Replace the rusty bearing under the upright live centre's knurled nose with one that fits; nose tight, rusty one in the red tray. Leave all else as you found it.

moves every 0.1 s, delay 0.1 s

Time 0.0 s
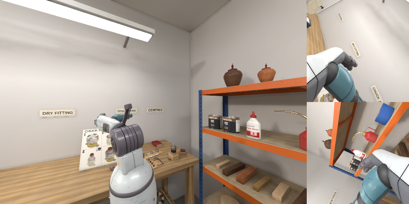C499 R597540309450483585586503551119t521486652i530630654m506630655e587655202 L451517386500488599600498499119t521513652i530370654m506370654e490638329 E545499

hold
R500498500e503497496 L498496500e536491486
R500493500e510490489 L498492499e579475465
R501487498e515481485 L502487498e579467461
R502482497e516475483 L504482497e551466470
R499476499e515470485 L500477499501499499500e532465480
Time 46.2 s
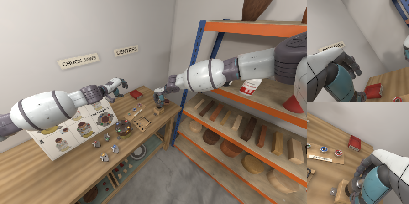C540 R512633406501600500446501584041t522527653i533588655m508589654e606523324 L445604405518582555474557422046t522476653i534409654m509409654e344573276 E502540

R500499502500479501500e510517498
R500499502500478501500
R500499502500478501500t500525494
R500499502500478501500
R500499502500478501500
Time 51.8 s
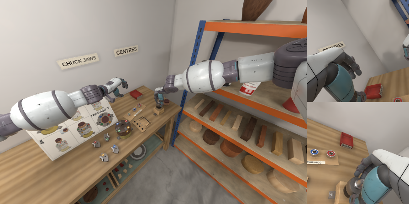C540 R512632407500600499465500594051t521522653i534593655m509594655e607528324 L445604404518582555474557422046t522476653i534409654m509409654e344573276 E502540

R498500500500552499500e462505517
R499501500500557499500e452507519
R499503499500558498500
R499501500499558498500e445515518
R499503499498559498500
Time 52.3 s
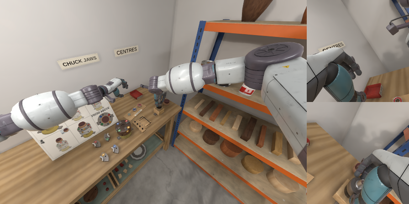C540 R513633408498600501559500581051t521522653i534593655m509594655e590533332 L445605405518582555474558422046t522476653i534409654m509409654e345573276 E502540

R499502500499559498500e447523513
R499501499499558498500t500502500
R499501498498550499500e459522506
R499501498498529499500
hold
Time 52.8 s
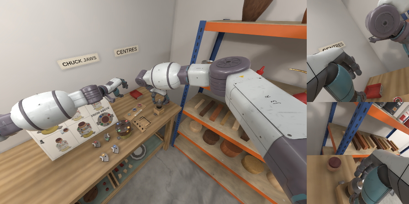C540 R513633407499600501600501494050t521523653i534593655m509594655e567544338 L445605405518582555474557422046t522476653i534409654m509409654e345573276 E502540

R500501499
Rt500499500
hold
Ri500499500m500498500
Ri500495500m500495500
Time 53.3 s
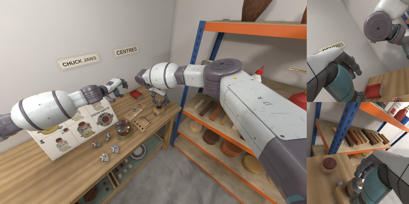C540 R512633407500600500599500486050t521522653i534593655m509594655e564545338 L445605405518582555474557422046t522476653i534409654m509409654e345573276 E502540

Rt500501500m500494500
Ri500495500m500494500
Rt501512498i499495499m499495498
Rt502527494i498489497m499488495
R499500500500499500500t504541488i498482495m499482493
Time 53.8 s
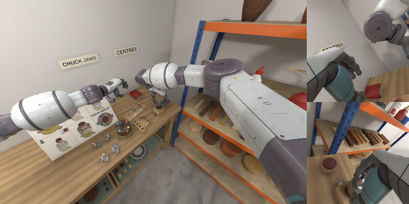C540 R512633407500600500599500486044t521523653i534588655m509588655e564545338 L445605405518582555474557422046t522476653i534409654m509409654e344573276 E502540

R500499500500482500500t503538489
R500499500501460501500i498482495m499481493
R501499500501445501500t503534490i498483496m499482494e541473494
R501499500500442501500t503531492i498484497m500484495
R501499501500442500500t502528493i499486497m500486496e548476487
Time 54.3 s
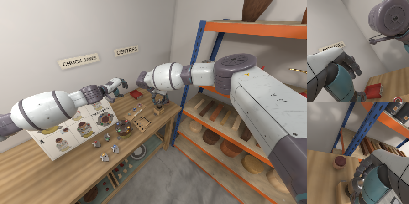C540 R512633407500600500595500532041t521526653i534587654m508588654e574539337 L445605405518582555474557422046t522476653i534409654m509409654e345573276 E502540

R500499501500442501500t501525494i499488497m500487496
R500499501501442501500t501523495i499490498m500489497e553485482
R501499501500442502500t501520496i499491498m500490497e551489480
R501499501500446502500t501519496i499492498m500491497
R501499501500452502500t501518496e534495484
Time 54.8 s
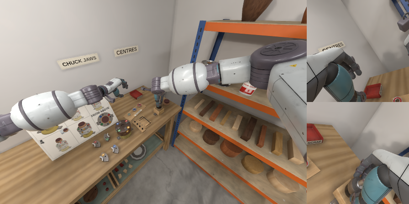C540 R512633407501600499521500598041t521525653i534587655m509588655e597530329 L445605404518582554474557422046t522476653i534409654m509409654e344573276 E502540

R501500500500458502500e522491489
R501499501500467502500t500520496e510485493
R501499501500474502500t500522495i498489497m500489496
R501499501500478501500t501525494i498488497m500487496
R501499501499479501500e498494500
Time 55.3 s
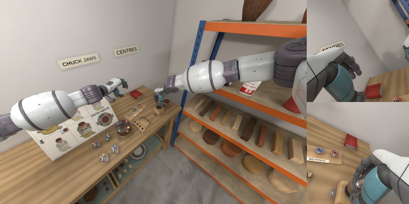C540 R512633406501600500453500588042t522526653i534587654m509588654e607525324 L445605405518582555474557422046t522476653i534409654m509409654e345573276 E502540

R501499502499480501500t501526494i498487497e503505499
R500499502500479501500e512524498
R501499502500478501500
R501499502499478501500
R501499502499478501500t500525494i499488497
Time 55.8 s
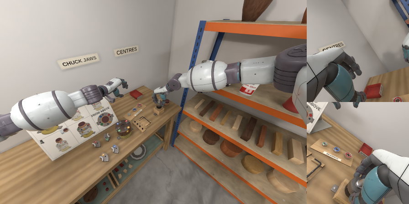C540 R512633406501600501423500564041t522526653i534587654m509588654e611532323 L445605404518582554474557422046t522476653i534409654m509409654e345573276 E502540

R501499502499477501500
R501499501500474501500
R501499501500468501500t499524494m499488496e488532505
R501499501499464500500
R501499502499459500500
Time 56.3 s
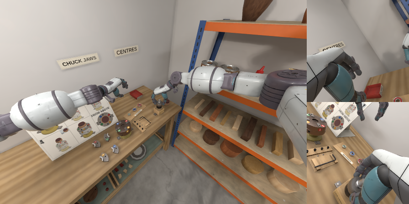C540 R512633406500600501403500524041t522526653i534588654m509588655e611550323 L445605404518582555474557422046t522476653i534409654m509409654e345573276 E502540

R500499502499454500500e454520520
R500498502499449500500
R500498501499445500500e429505525
R500498501499442499500
R500497501499441498500
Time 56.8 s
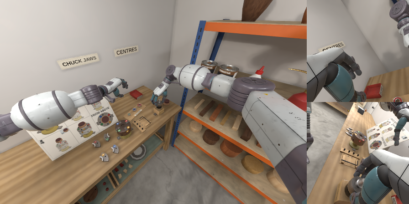C540 R512633407499600501412500452041t522527653i534588654m509589655e588559332 L445605405518582555474557422046t522476653i534409654m509409654e345573276 E502540

R499498500499442498500t501524494i498486497m500485495e420495513
R499497500500442498500
R499496500500450498500
R499496500499471498500
Ri498487497
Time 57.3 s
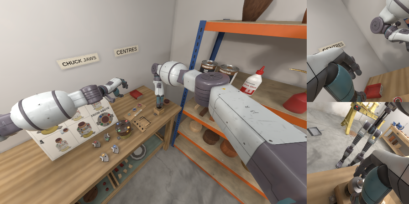C540 R513632407498600501504501400041t521527653i534588654m509589655e556557337 L445605404518582555474557422046t522476653i534409654m509409654e345573276 E502540

hold
hold
R500489500e502490500 L511501500498500500500
R501478500501500500500 L522503501495500501500
R505471501502500500500 L538504502492501503500e519498532
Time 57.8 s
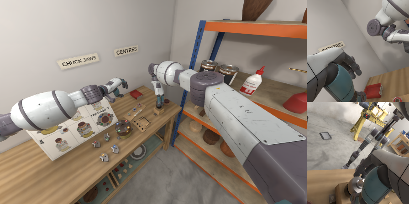C540 R512632407500600500512500401041t520526653i534588654m509589655e552556338 L446605404518582554474557422046t522476653i534409654m509409654e345573277 E502540

R511477502504500501500 L548506502489501504500e526498541
R519487505509500503500 L554506502488500504500e532500545
R527496508515501504500 L554507502488500504500e536501545
R532502508517500505500t503524495m499487496 L554506503488500505500e539500545
R533504507518500505500 L554506502488501505500e542499544
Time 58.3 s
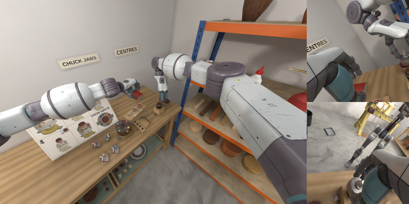C540 R519622409498599513512513402041t520526653i534588654m509588654e569547337 L470609405513592538471540413046t522476653i534409654m509409654e359574296 E502540

R533506507518500505500 L553506502488501504500e545498542
R532507508518500505500 L552506502489500504500e547497539
R531508508518500505500 L552506503489500504500e550497538
R530508507517500505500t503523495i498488497m500488496 L552508503488500504500e551497535
R524507505513500504500t503522495 L546513502488500504500e548498529
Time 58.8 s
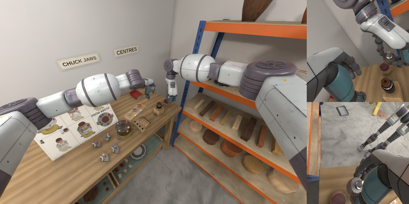C540 R535626415490589544510544411041t520526653i534588654m509588654e598544329 L496613406506598518468519407046t522476653i534409654m509409654e382573318 E502540

R517504504509500502500 L537515502490500504500
R507502502505500501500 L521519502492500503500
L508520501494500502500
R498499499 L500513501
L500504500
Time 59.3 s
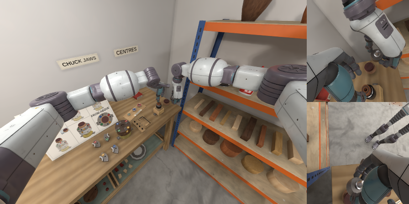C540 R542628417486582556507557418041t521526653i534588654m509588654e609545324 L511620406501600501468501405046t522476653i534409654m509409654e400574327 E502540

hold
hold
hold
hold
L499508500
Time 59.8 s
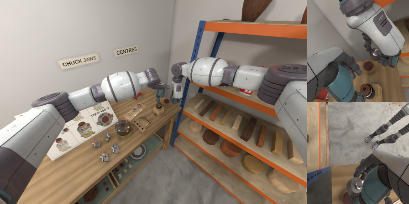C540 R542628417486582556508557418041t521526653i534588654m509588654e609544324 L512622406500600500467500405046t522476653i534409654m509409654e401574328 E502540

L498515499
L499519498
R500499500 L499516499e499505498
L500514500
L500513500
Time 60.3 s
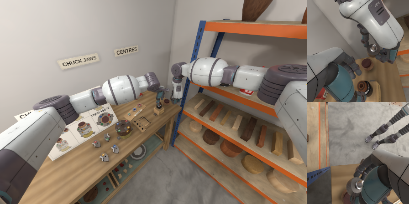C540 R542628417486582556508557418041t521526653i534588654m509588654e610544324 L512629406500600500467500405046t522476653i534409654m509409654e401577326 E502540

L500513499
L500511499
L500506500
L500502500
hold
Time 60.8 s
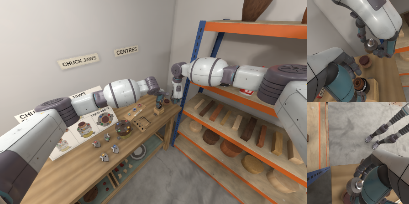C540 R542628417486582556508557418041t521526653i534588654m509588654e610544324 L512635406500600500467500405046t522476653i534409654m509409654e401580326 E502540

hold
Lt500497500i500503500m500503500
Lt500494500i500506500m500507500
Lt500491500i500509500m500510500
Lt500490500i500510500m500511500
Lt500491500i500505500m499500500
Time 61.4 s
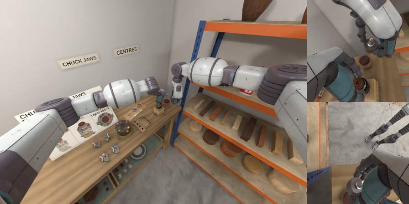C540 R542628417486582556508557418041t521526653i534588654m509588654e610544324 L512635406500600500467500405032t522468653i534417655m509416655e401580326 E502540

Lt500501500i500501500m500502499
Lt500499499i499501499m500503498
Lt500497499i499504499m500507499
Lt500496499
hold
Lt500495499
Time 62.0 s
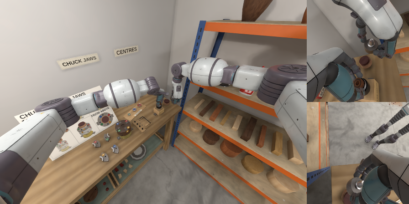C540 R542628417486582556508557418041t521526653i534588654m509588654e610544324 L512635406500600501467501405026t522465653i533420654m509418655e401580326 E502540

Lt500494499m500506498
Lt500493499i500504499
L500500499m500507497
Rt503523495i497488497m500489497 L500498499499500500500t501492498i500505499
L500497499t501491498i499505499m499508497
L500496499t501490498m499509497
L500495499
L500494499t501489497i499506498m500510496
L500494499
